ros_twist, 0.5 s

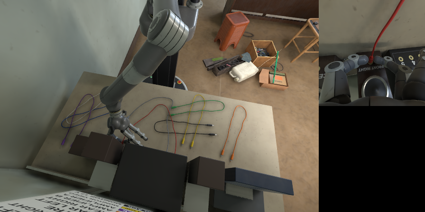R 693 -78 39, 58 22 -78, -9 97 21, 13, tips 0 -21 159, 30 125 156, 0 15 161, -30 122 159. Base. Camera 817 158 863, -42 -10 -90, -22 98 0

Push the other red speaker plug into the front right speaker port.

twist: {linear: {x: -0.005, y: 0.002, z: -0.008}, angular: {x: 0.02, y: -0.21, z: 0.11}}
gripper: {position: 0.015}
thumb: {thumb_x: 0.000, thumb_y: 0.006, thumb_z: -0.002}
index: {index_x: 0.000, index_y: -0.002, index_z: 0.003}
middle: {middle_x: 0.000, middle_y: -0.001, middle_z: -0.002}
ring: {ring_x: 0.000, ring_y: 0.004, ring_z: -0.006}
cmd_vel: {linear: {x: 0.000, y: 0.000}, angular: {z: 0.000}}
